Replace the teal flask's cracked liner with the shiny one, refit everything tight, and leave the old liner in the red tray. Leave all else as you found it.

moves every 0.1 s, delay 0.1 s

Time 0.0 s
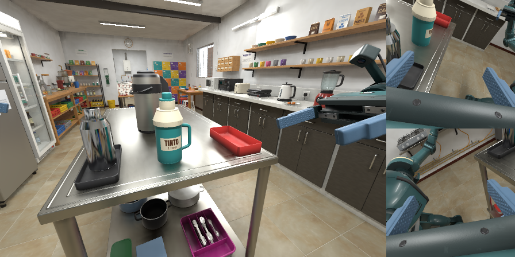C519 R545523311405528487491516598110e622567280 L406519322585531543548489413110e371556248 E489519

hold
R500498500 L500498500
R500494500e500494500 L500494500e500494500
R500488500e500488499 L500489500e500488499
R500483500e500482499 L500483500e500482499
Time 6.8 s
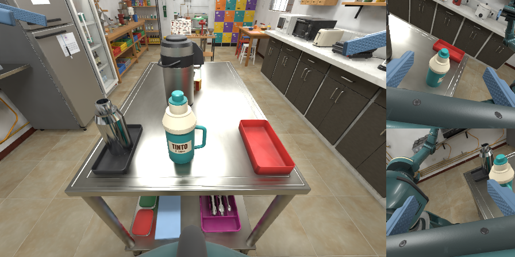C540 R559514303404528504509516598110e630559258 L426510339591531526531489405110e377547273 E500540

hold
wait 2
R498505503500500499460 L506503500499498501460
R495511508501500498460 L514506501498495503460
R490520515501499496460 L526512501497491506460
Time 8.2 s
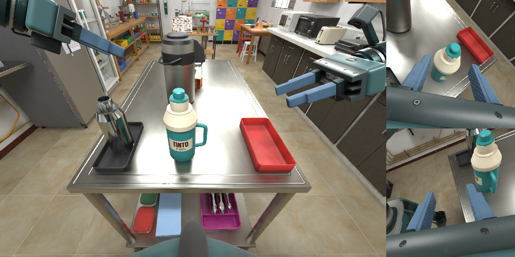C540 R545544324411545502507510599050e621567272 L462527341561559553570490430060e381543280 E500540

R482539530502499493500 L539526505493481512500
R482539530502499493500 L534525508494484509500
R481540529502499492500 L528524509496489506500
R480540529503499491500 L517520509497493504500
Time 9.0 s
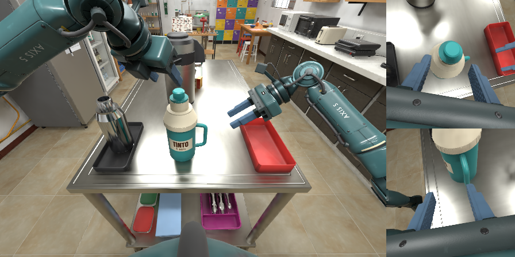C540 R528578348424565501503503600050e603574288 L484544346527576559591500459060e404535300 E500540

R481528513502500496500
R485521508501500497500
R490514504501500498500
R495506501501500499500
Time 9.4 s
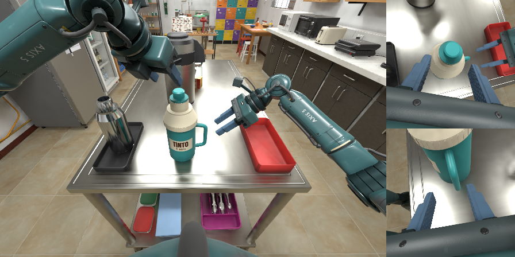C540 R520590354429570501502501600050e596576292 L485544346526576559591500459060e404535300 E500540

R499502500
hold
hold
R497505502 L502505503
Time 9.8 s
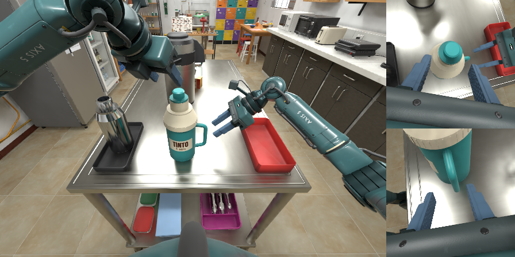C540 R518591354429571502502500600050e595577292 L485544346527576559591500459060e404535300 E500540

R492511503 L504512508
R485520504 L508521515
R480525505499500500481 L510526519500500500488
R480524503 L510525518
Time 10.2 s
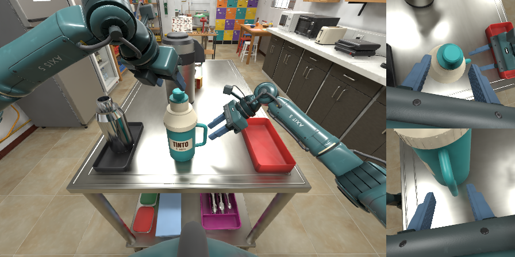C540 R514597356429571501502500600050e593578293 L487551351527576559591500459060e405537301 E500540

R483518501 L507520515
R487512500 L505514511
R491509500 L504509507
R495505500 L502506504
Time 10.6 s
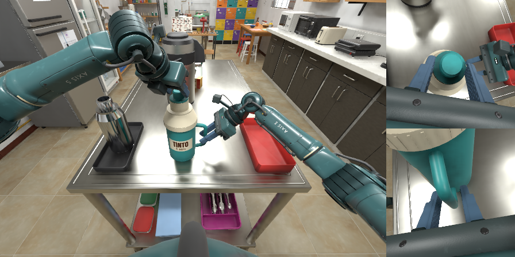C540 R507605356429571501502501600031e588581294 L490559357527576559591500459048e408542303 E500540

hold
hold
R501500500500500500476 L500500500500500500476
hold
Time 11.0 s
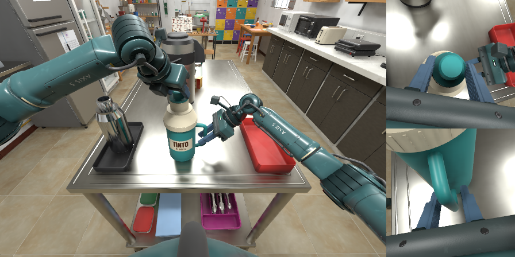C540 R506606356429571501502500600031e587582294 L490560357527576559591500459047e409543303 E500540

hold
hold
hold
hold
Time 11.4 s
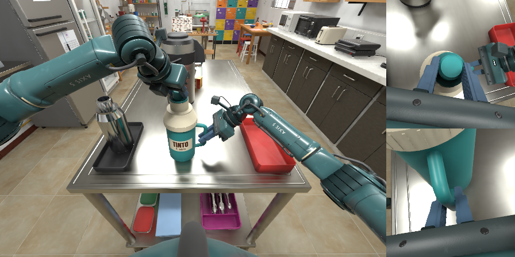C540 R507606356429571501502500600014e587582294 L490560357527576559591500459034e409543303 E500540

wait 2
R500501501 L499498500
R500503501 L500496500
R500504500 L500495500
R500505500 L500496500
R500506501 L500495501
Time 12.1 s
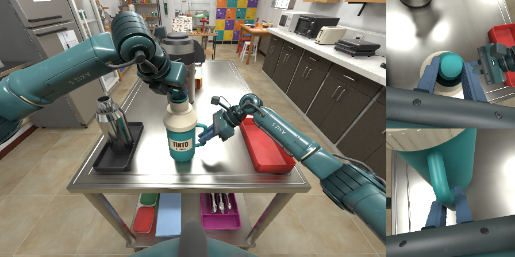C540 R506606356429571501501500600014e587582294 L490558357527576559591500459034e409542303 E500540

L500493501
L500490501
L500486501
R500505500 L500483500
